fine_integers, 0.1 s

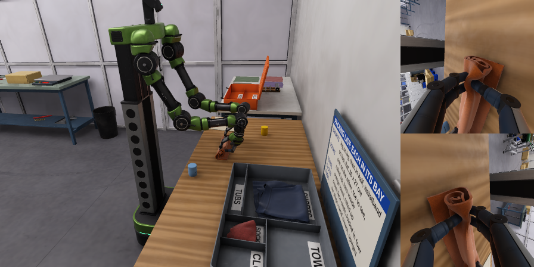R 465 -91 59, -72 8 -69, -69 6 72, 7, tips 0 -17 142, 12 7 149, -12 7 148. L 467 85 59, -72 -7 -69, 69 5 -72, 2, tips 0 14 143, 12 -5 147, -12 -4 148. Base. Camera 684 -1526 849, -22 88 -42, 97 22 -5
46536,-9143,5900,16732,-18483,-8000,657,0,-1678,14175,1151,669,14858,-1152,710,14847,46696,8531,5918,-16864,-18366,7918,203,0,1439,14299,1151,-502,14716,-1152,-447,14810,0,0,0

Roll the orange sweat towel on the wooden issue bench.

48381,-9215,5112,16263,-18002,-8527,0,0,250,13413,1151,-1651,13598,-1152,-1563,13609,48577,8545,5138,-16369,-17936,8474,39,0,-661,13292,1152,1424,13610,-1152,1732,13569,8,0,0
